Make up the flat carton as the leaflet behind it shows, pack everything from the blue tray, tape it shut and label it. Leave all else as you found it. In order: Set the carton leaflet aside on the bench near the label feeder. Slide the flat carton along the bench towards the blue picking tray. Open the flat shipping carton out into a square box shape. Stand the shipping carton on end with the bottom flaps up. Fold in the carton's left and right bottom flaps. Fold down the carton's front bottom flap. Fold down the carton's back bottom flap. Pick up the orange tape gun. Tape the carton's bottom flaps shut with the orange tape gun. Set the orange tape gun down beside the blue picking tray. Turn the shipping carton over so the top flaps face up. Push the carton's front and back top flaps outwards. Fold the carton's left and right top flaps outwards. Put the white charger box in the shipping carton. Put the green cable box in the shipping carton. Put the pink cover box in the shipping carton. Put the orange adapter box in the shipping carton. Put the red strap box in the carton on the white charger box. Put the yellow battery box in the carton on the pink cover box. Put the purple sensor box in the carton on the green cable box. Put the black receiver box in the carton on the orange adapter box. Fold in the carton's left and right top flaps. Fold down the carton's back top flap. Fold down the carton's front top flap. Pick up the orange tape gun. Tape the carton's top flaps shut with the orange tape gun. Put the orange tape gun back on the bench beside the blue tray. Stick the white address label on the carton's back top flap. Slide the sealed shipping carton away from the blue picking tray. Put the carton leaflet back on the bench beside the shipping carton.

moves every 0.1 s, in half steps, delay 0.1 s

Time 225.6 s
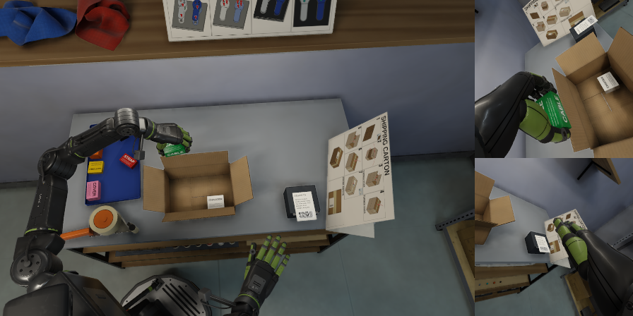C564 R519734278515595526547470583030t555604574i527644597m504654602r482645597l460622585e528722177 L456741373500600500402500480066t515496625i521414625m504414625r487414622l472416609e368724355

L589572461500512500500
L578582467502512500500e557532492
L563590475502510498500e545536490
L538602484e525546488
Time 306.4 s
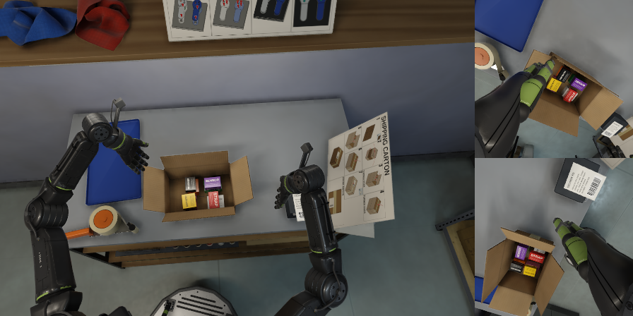C564 R521734347414547520548588499030t555604574i527644597m504654602r482645597l460622585e566724274 L437727363587547488545412484029t556396574i527357597m504347602r482355597l460376585e368716305

B508457567
B507461561
B506467553
B505472543
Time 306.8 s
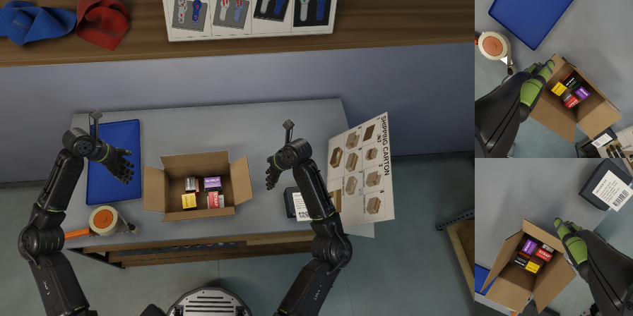C564 R512735359412547502547588509030t555604574i527644597m504654602r482645597l460622585e571724295 L427727358588547506548412493029t556396574i527357597m504347602r482355597l460376585e370716288

R495496497500500500500 B503478533
B502485523
B501493513
hold
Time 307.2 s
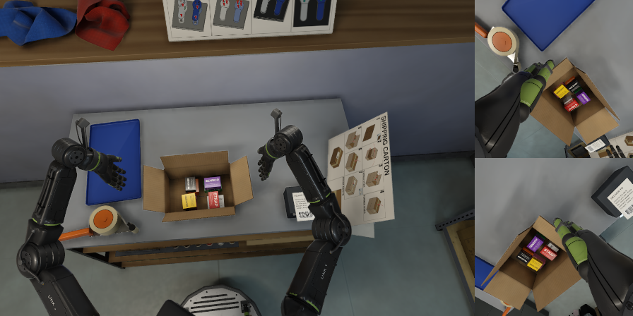C564 R507735364412547494546588513030t555604574i527644597m504654602r482645597l460622585e572724304 L423727355587547514548412498029t556396574i527357597m504347602r482355597l460376585e372716281

hold
hold
hold
hold
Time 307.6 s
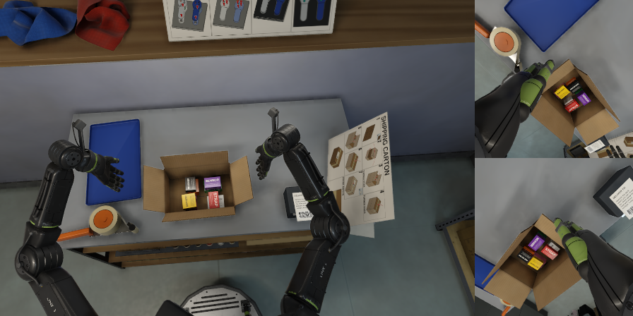C564 R506734364412547494546588513030t555604574i527644597m504654602r482645597l460622585e572724304 L421727354587547514548412498029t556396574i527357597m504347602r482355597l460376585e372716281

R499526494 L514538500
R493552491500502500500 L524578501500502500500
R490562489 L526596500
R486554490500502500500 L526588500
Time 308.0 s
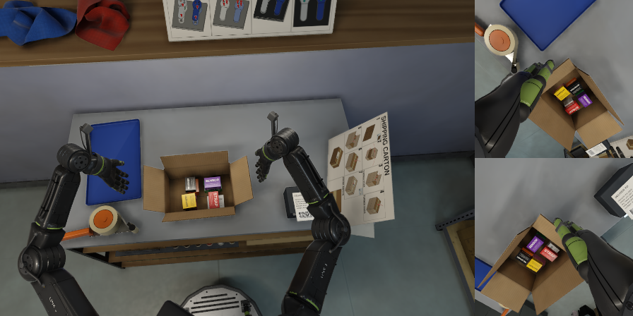C564 R506742363412547495546588513030t555604574i527644597m504654602r482645597l460622585e574729302 L425738355587547513548412497029t556396574i527357597m504347602r482355597l460376585e371724281

R474532490 L536556501
R460506490 L549518501500502500500
R446484491 L557490502
R438474493 L561476503
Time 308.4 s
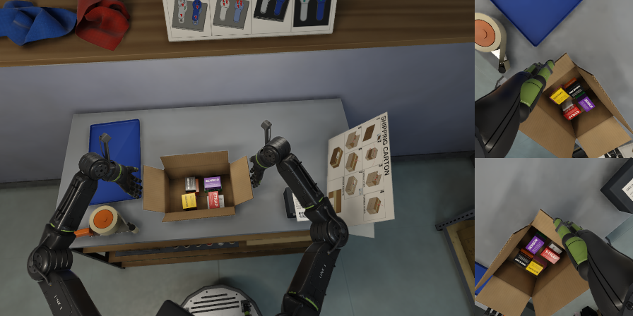C564 R497747362412547495546588512030t555604574i527645596m504654602r482645597l460622585e570731303 L436747356587547512548412497029t556396574i527356596m504347602r482355597l460376585e375727283

R432478491 L567478503i500501502
R428490492 L569488504e536490525
R428498492 L569498504e536494523
R430508492 L569508504e537504521
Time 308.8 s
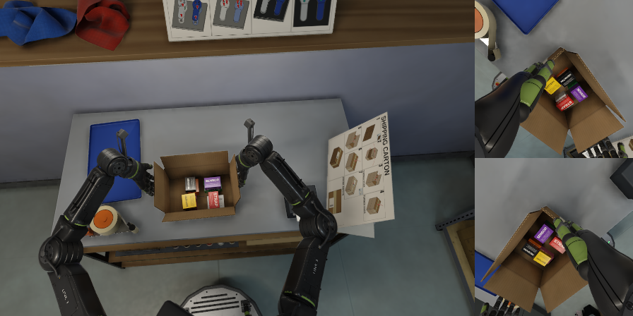C564 R484744360412548495547588512030t555604574i527644596m504654601r482646597l460622585e561730308 L448745357587548512548413497030t556396574i527356596m504347601r482355597l460376585e383725289

R436522491i500499501r501499501 L565522505i499501501e537512519
R442534492 L559534504
R452546493 L549546503i500500499m500501502
R461554493 L536554501i500499499m499502503
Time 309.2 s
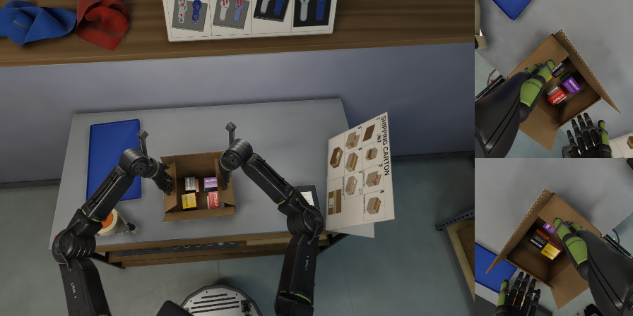C564 R471749359412548495547588512030t555604574i527643597m504656599r483645598l460622585e553733310 L462750358587548512549413497030t556396574i527357598m505345600r482355597l460376585e390728293

R473558496e491528495 L524558501
R488548498e501522494 L512548500m499502503
R512494500m501496505 L490494497
R533436501m501496504 L469436494
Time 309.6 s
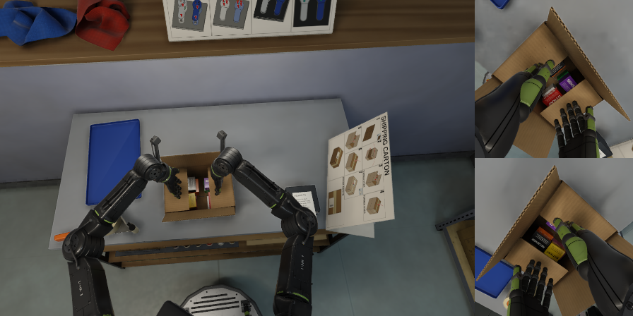C564 R467759359412548495547587512030t555604574i527643597m504655600r483645598l460622585e553736309 L466760359587548512549413497030t556396574i527356597m505346601r482355597l460376585e391731293

R536402501m500498502 L463402493m499501500
R530398498 L469398492m499501500
R525406492502494500500m500501499 L477408493504504501500m500499498
R524424484504484499500m500502498 L483426494507510507500e503448506
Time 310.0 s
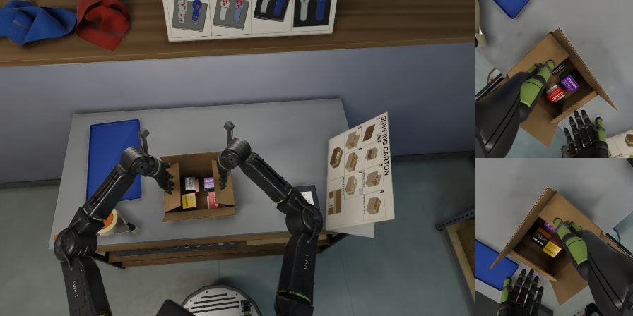C564 R475738359412547494546588513028t555604574i527643597m505652604r483645598l460622585e555726310 L458739358587548512549413496029t556396574i527356597m504348603r482355597l460376585e389722293

R528456468508468497500 L487458494513518518500
R531484451511452492500 L489488493518526528500
R534498443513444492500e535486489 L493506493520532529500
R532502441515442492500e540478486 L493508491521534531500
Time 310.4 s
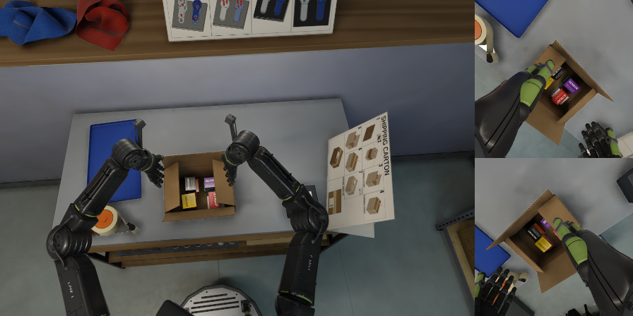C564 R481732349420553471542584534029t555604574i527643597m505653602r483645598l460622585e560722309 L456735357579561503560424476029t556396574i527356597m504347602r482355597l460376585e389715293

R532502441515442492500e538472486 L492510489521532533500
R530504439513440490500e531478488 L493508491521532531500
R529504437513440490500e525478488 L491510491521532531500
R527502438513442492500e528480486 L491508491523532531500
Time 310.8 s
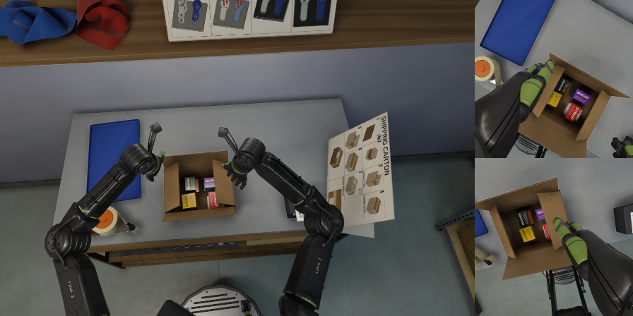C564 R488734337439561449529577556029t555604574i527643597m505653602r483645598l460622585e568717306 L454737355564577497567443452029t556396574i527356597m504347602r482355597l460376585e389712293

R529502437513442492500e524474486 L490512489523534531500
R529500437515442492500e522476487 L492510489521534531500
R529502435515442490500e524476484 L492512489521532531500
R527502436515442490500e518478487 L494508489523532531500
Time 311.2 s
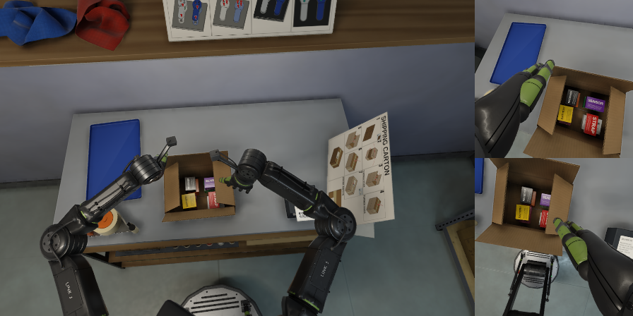C564 R496735323469570436505569572029t555604574i527643597m505653602r483645598l460622585e574711302 L451741353542591497562468428029t556396574i527356597m504347602r482355597l460376585e387710291

R527504436513442490500e520478485 L492514487521532531500
R527502434513440492500e518480485 L492512487521532531500
R527502434513442492500e516488488 L492512487521532531500
R527504432513444492500e516492488 L492512489521532531500
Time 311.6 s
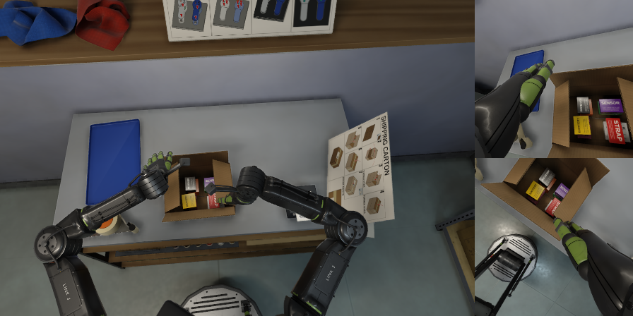C564 R504737309504578438476561575029t555604574i527643597m505653602r483645598l460622585e579708299 L449744351519598505546495412029t556396574i527356597m504347602r482355597l460376585e384709290

R523504436513446492500e514480486 L495512491520536529500
R516508443513452492500e510478488 L497512490518538526500
R502514455512466496500 L501512496513544520500
R489520467510478499500 L506512501508550517500
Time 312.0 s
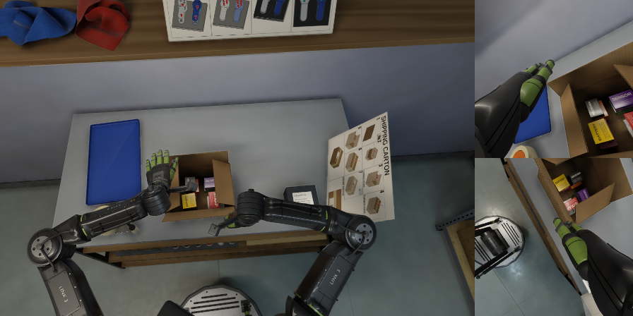C564 R509740296531583454451555567029t555604574i527643597m505653602r483645598l460622585e581704296 L448747350500599517514517402029t556396574i527356597m504347602r482355597l460376585e380710287

R475528481510490501500 L513512508502556512500
R466532491508500503500 L516510512497560507500
R459536496507506505500 L520508513493562505500e489504492
R457536498507508505500 L522508515493564505500e498500498
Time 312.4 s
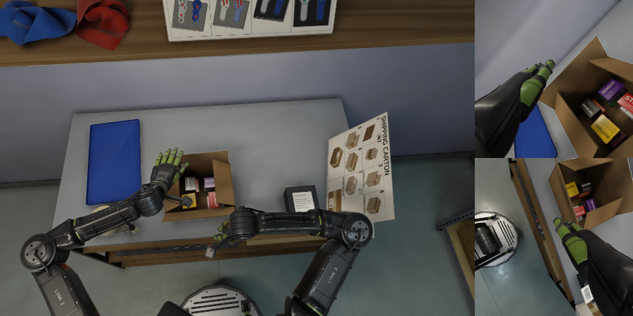C564 R504746294531586460448551569029t555604574i527643597m505653602r483645598l460622585e576706300 L450750353500599516475516405029t556396574i527356597m504347602r482355597l460376585e376712285

R457536498509508507500 L524508515493564505500e507506505
R457536498509508507500 L522506515492564503500
R459536498509508505500 L522508515493566505500
R460534500509506507500 L524506515495566505500
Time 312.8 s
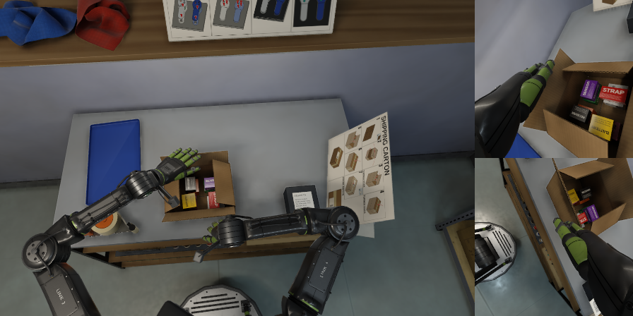C564 R493755294525590464450543575029t555604574i527643597m505653602r483645598l460622585e569709305 L456752357502600508428507431029t556396574i527356597m504347602r482355597l460376585e380714287

R459536498509506507500 L524510515495566505500
R457536498509508505500 L524510515493566505500
R457536498507508505500 L524508515493564505500
R462534499507508507500 L522508513495560505500
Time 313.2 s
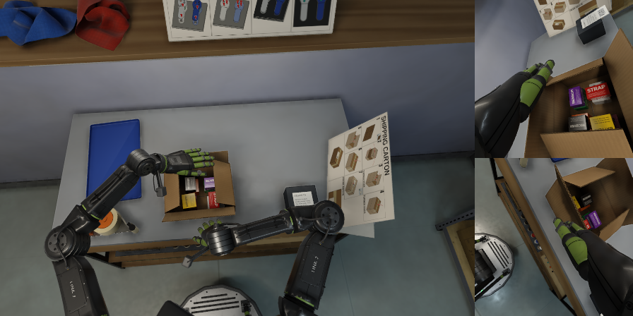C564 R484763294520593468452538580029t555604574i527643597m505653602r483645598l460622585e561713309 L461755360502600502405502468029t556396574i527356597m504347602r482355597l460376585e394719295

R477520497 L515504506499538504500
L506500499500514502500
R499498496
hold
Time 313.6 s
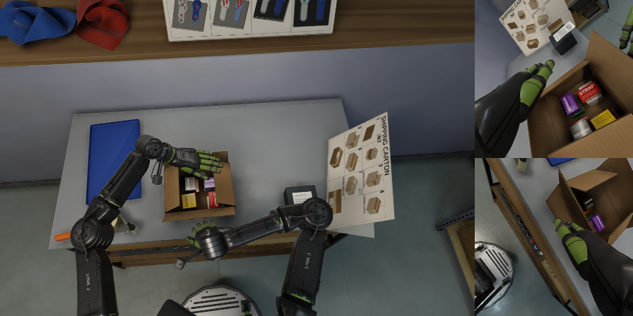C564 R480767294517594470454534582029t555604574i527643597m505653602r483645598l460622585e558715310 L464756361500600500400500491029t556396574i527356597m504347602r482355597l460376585e402719298

hold
hold
Lt504502501i500501501l499499498
Lt524521509i498504504m500503503r500501500
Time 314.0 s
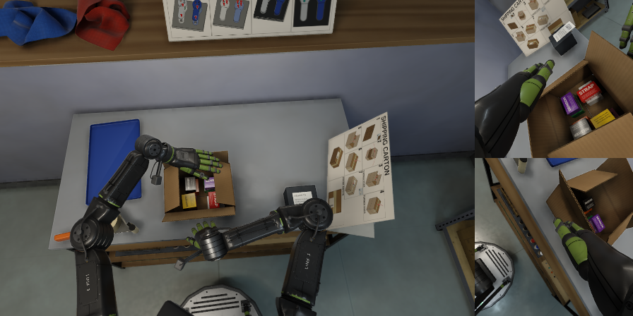C564 R480767294517594470454534582029t555604574i527643597m505653602r483645598l460622585e558715310 L463756361500600500400500490029t556396574i527356597m504347602r482355597l460376585e402719298

Lt529554525i496509507m500509505r502503502l501499498
Lt510586538i495508507m500515506r504509505l505498498
Lt467603532i496510506m500519503r504509505l508498498
Lt435592511m500513501r503510504l507498498
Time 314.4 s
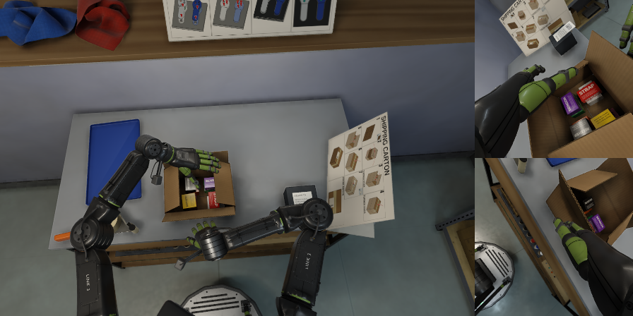C564 R480767294517594470454534582029t555604574i527643597m505653602r483645598l460622585e558715310 L463756361500600500400500490096t574476613i522366605m504362608r486363602l465376585e402719298

Lt442558496r502506502
Lt466529489m500502500
Lt488511492
hold
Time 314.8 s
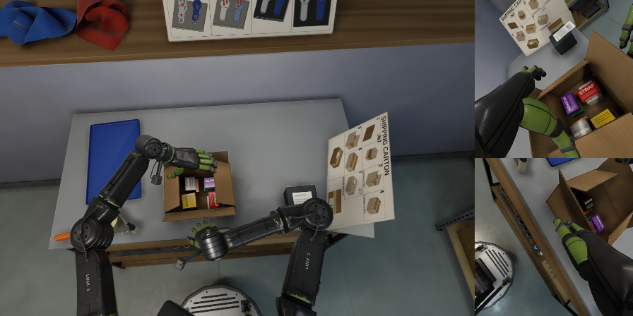C564 R480767294517594470454534582029t555604574i527643597m505653602r483645598l460622585e558715310 L463756361500600500400500490096t517535609i521371607m504370608r488369604l469376584e402719298

R500500498 L505522505
R502502500 L514558516t499500499
L517578518
R502500500 L510572513
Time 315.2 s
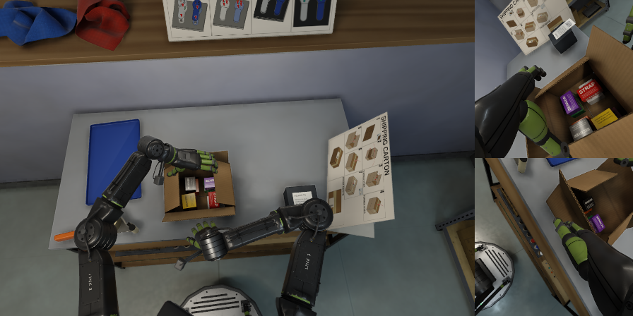C564 R481767294517594470454534582029t555604574i527643597m505653602r483645598l460622585e559715310 L465764364500600500400500490096t515536606i521371607m504370608r488369604l469375584e407724299

R500498500 L505564503
R498496500 L500560498
R498494500 L493564497
R498494500 L495564497t500501500
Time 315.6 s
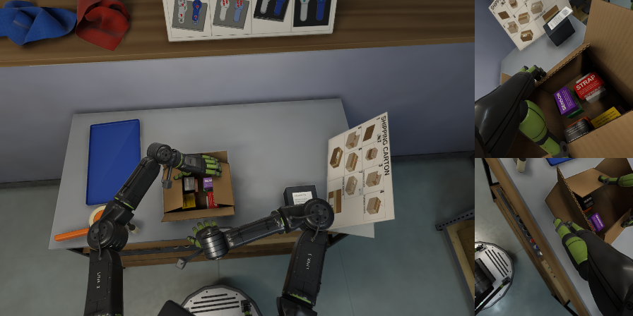C564 R481767295516594470454534582029t555604574i527643597m505653602r483645598l460622585e559715310 L466778365500600500400500490096t515536606i521370607m504370608r488369604l469375584e410731299

R498488514 L498550498e510520497
R497476535 L495528497e504506499
R497470547
R497470551l500499501 Lm499501501
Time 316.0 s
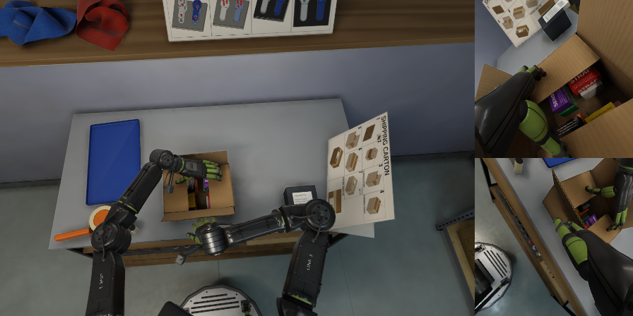C564 R480763300517594470454534582029t555604574i527643597m505653602r483645598l460622585e560713309 L467785365501600500400501490096t515536607i521370607m504369607r488369604l469375584e410733299

R501476550 Lt500502498
R503486552502500500500r498502498l500501500
R505494552l500501500 Lt500502498m500501502
R506496554m498501498r497503496l500501499 Lt499502498
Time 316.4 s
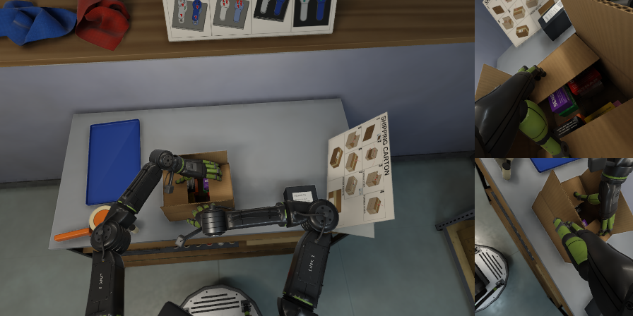C564 R481760311517594470453535581029t555604574i527643597m506652603r485643600l460622586e561713308 L467785365501600501400501490096t514536607i521370607m503369607r488369604l469375584e410733299

R504498540r497503496
R501500518m497502497r497503496 Lm500502502
R501500504m497503497r497502497
Rm497503497
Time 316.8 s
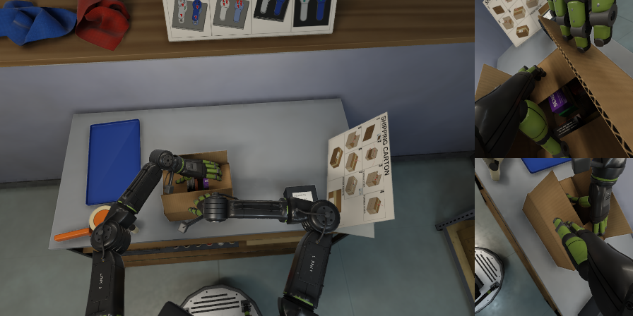C564 R482759318517594470453534581028t555604574i527643597m505652603r482644597l460623585e562713308 L467785365501600501400501490096t514536606i521370607m503369608r488369604l469375584e410733299

Rm497503497
R498510514r499501499 Lm501502501
R497526539m497503496 Lt500502498
R499544547m497504496r501501500 Lm501502502
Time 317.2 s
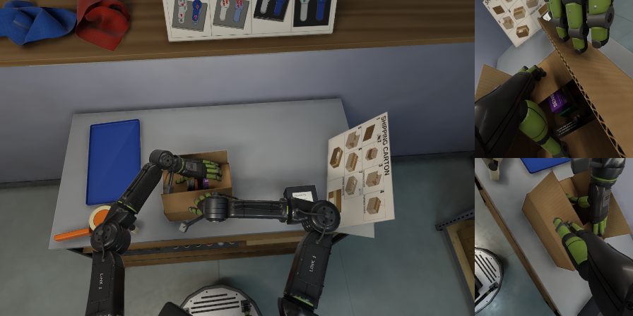C564 R481762321517594470453534581028t555604574i527643597m506651604r481646596l460623585e562715308 L467785365501600501400501490096t514536606i521370607m503369608r488369604l469375584e410733299

R502556540m496505495r501500501
R503560524m495505495r501499502e500526500 Lt501502497m501502502
R503558510m495503495e500520500 Lm501502502
R504544499500504498500m495502497r501499501e500518498 L493506497t502503497
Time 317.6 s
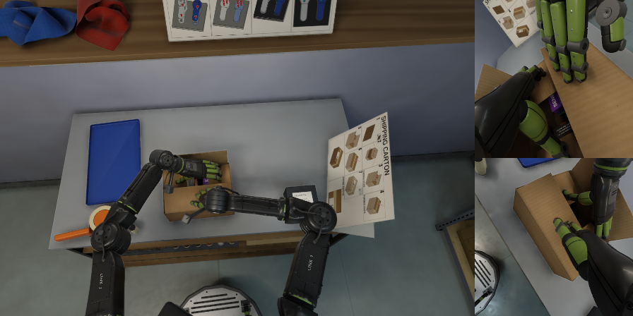C564 R482773327516594471452533581030t555604574i527643597m506655600r482645597l460623585e562720308 L467785365501600501400501490096t514536606i521370607m504369608r488369604l469375584e410734299

Rm494503496 Lt502503497
R502510500m494500500 Lm502503502
L495510497t502504497m501503501
hold
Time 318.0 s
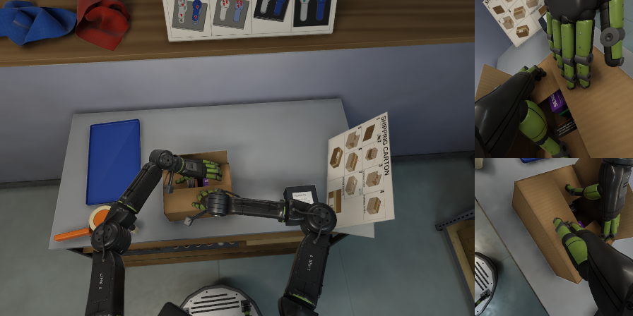C564 R482775327516595472453532582031t555604574i527643597m506657598r482645598l460623585e562721308 L467785365501600501400501490096t514536606i521370607m504369608r488369604l469375584e411733299

Rm493498502 L493486497
Rm493497503 L493446497t502503497
Rm493496504 L492414497500498502500
Rm495496504 L492404497500494500500t499500500m500499500
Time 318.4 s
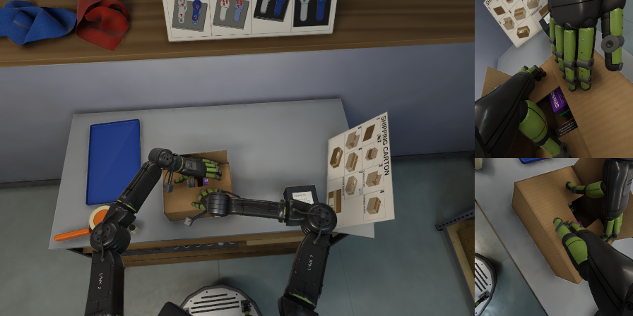C564 R482775328515595473453531582031t555604574i527643597m503657597r482645598l460623585e562721308 L466778365500600500401500490096t516537605i521370607m505372609r488369604l469375584e409728299

Rm496497504 L485416496500486500500t499499501m499498499
L475438497500476500500e461466493
Rm497497504 L465454497500470500500
Rm498494507 L461462497500466498500
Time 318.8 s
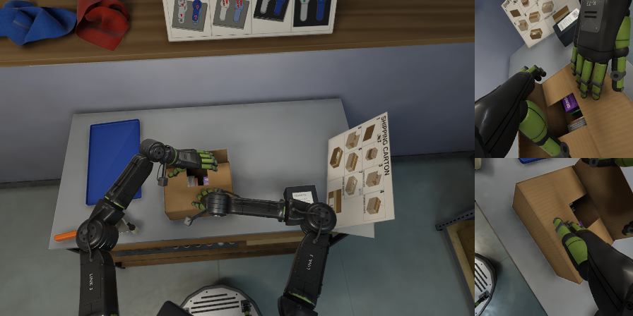C564 R482775328516595473453531582031t555604574i527643597m502657597r482645598l460623585e562721308 L461761365500600501404500474096t515537605i521370607m504370608r488369604l469375584e400721297

Rm498493508 L461466497500464498500
Rm498493508 L460468502500464500500
Rm499493508 L458476506500466500500
Rm499493508 L455488510498466500500
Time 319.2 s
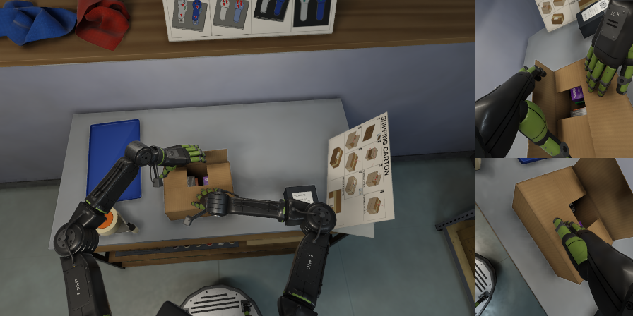C564 R481775328515595473453531583031t555604574i527643597m502656598r482645598l460623585e562721308 L453755366500600501412500452096t515537606i521370607m504370608r488369604l469375584e390717293

Rm499492509 L452498515498464500500
Rm499492509 L448504519500464500500e478490489
Rm499491510 L450516519500468500500
L456528516500472502500
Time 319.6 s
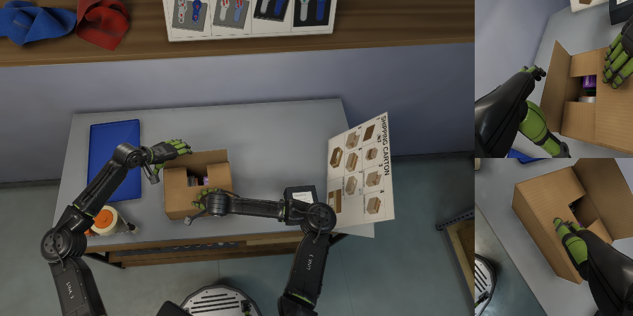C564 R482775328515595473453531583030t555604574i527643597m503656599r482645598l460623585e562722308 L441757370500600499430500428096t515537606i521370607m504370608r488369604l469375584e384716290

Rm500490511 L471540508502480502500
Rm500490511 L488552490502490500500
Rm500490511 L501548467
Rm500490511 L506526445
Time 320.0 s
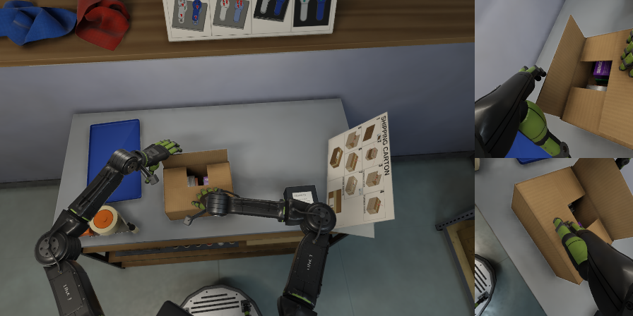C564 R481775328515595473453531583030t555604574i527643597m504655600r482645598l460623585e562722308 L437766369501600501438501422096t515537606i520368605m504370608r488369604l469375584e379720287

Rm500489511 L508520430
L510530428i502504505e468504474
L511544436i503505506e475508477
L512558446i504508507
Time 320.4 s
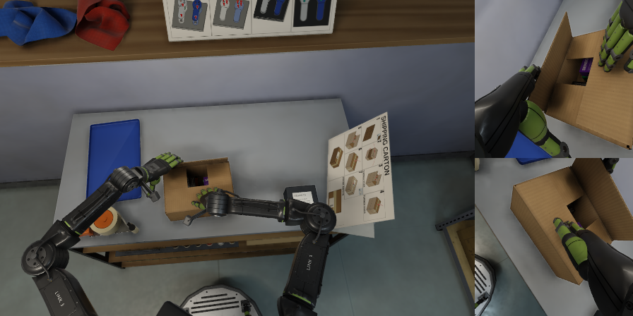C564 R481775328515595474453530583029t555604574i527643597m504653602r482645598l460623585e562721308 L438769357502600503438503421096t515537606i518364602m504370608r488369604l469375584e371721280

L514564456i505510508
Rm500490510 L515562466i505511508
L515550480i503509506
L510528488
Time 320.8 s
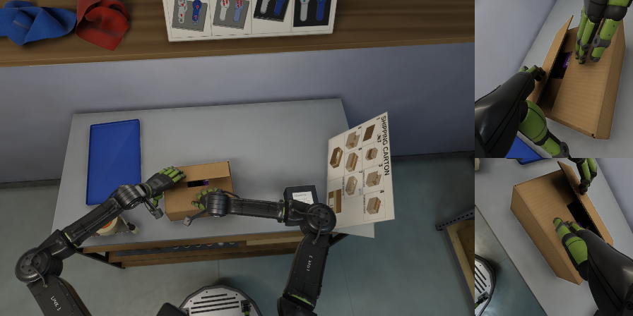C564 R481775328515595474454530583029t555604574i527643597m504653602r482645598l460623585e562721308 L440780349502600503438503421096t515537606i521371608m504370608r488369604l469375584e369726278

Rm501490510 L507512493495502505500i503505503
Lm501500500
Li503503502
R504504487 L506496497i503502502
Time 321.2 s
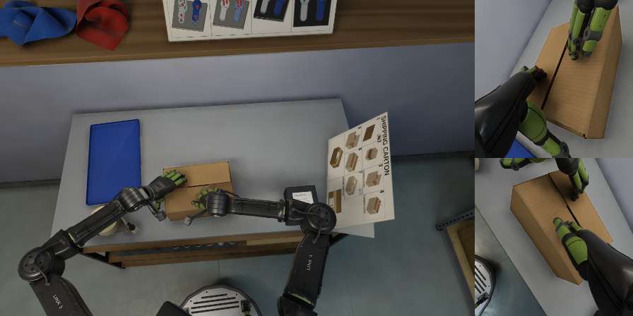C564 R481775328515595474454530583029t555604574i527643597m504653602r482645598l460623585e562721308 L441782349501600502438502421096t515537606i521373609m503369608r488369604l469375584e369726278

R507480477 L505468503i503502501
R507454467m500491509 L502440512i503501501
R507440463m501493507 L498426514i501500500
R510436460 L495424509e505460507
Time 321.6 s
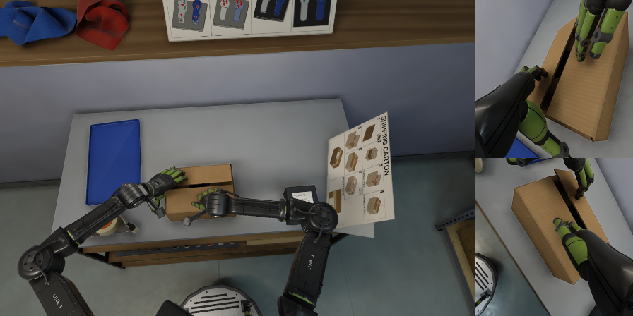C564 R482768325516595472454532583026t555604574i527643597m504648608r482645598l460623585e563717308 L441774351501600501438501422096t515537606i525373609m504370608r488369604l469375584e370722280

R523434462 L490424497i498499500
R537432464m500506495 L482426486i497498498
R548430465m500508492 L477430477i497498498
R548436467 L476436475
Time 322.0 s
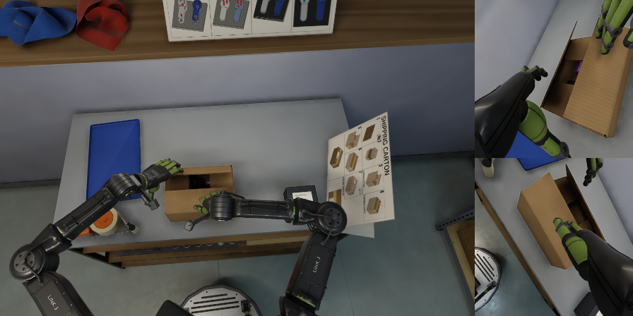C564 R489754317516594471454534582027t555604574i527643597m505648608r482645598l460623585e570710304 L438758350500600500438500422096t515537606i522372608m504370608r488369604l469375584e368714277

R529462480m500503496 L486462484
R509488493 Li500499500
hold
hold
